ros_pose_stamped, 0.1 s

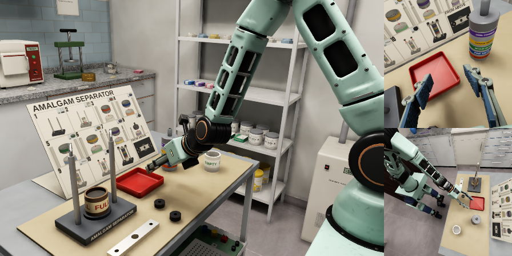R 585 -16 90, 75 -17 -64, -21 -98 0, 68. Base. Camera 25 579 502, 57 -75 -33, -79 -61 4
pose: {position: {x: 0.5849, y: -0.0157, z: 0.0900}, orientation: {x: 0.900, y: -0.098, z: 0.422, w: 0.046}}
gripper: {position: 0.0679}
base: {forward: 0.0000, left: 0.0000, turn_left: 0.000}

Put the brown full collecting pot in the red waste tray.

pose: {position: {x: 0.5685, y: 0.0429, z: 0.1020}, orientation: {x: 0.903, y: -0.062, z: 0.424, w: 0.030}}
base: {forward: -0.0001, left: -0.0002, turn_left: 0.000}
